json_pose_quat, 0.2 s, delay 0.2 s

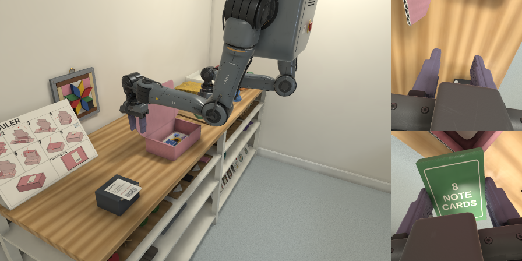R 333 -128 997, -1 11 -99, 75 -66 -8, 72. L 471 238 1033, -1 -5 -100, -100 -1 1, 44. Base. Camera -234 1028 1586, 42 -78 -47, -87 -49 3
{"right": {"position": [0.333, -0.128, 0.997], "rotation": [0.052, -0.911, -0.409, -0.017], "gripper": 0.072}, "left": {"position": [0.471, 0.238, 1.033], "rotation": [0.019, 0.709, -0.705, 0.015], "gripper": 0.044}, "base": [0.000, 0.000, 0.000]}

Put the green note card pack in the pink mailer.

{"right": {"position": [0.402, -0.082, 0.976], "rotation": [0.033, -0.772, -0.630, -0.075], "gripper": 0.062}, "left": {"position": [0.521, 0.235, 1.049], "rotation": [0.031, 0.706, -0.707, 0.030]}}
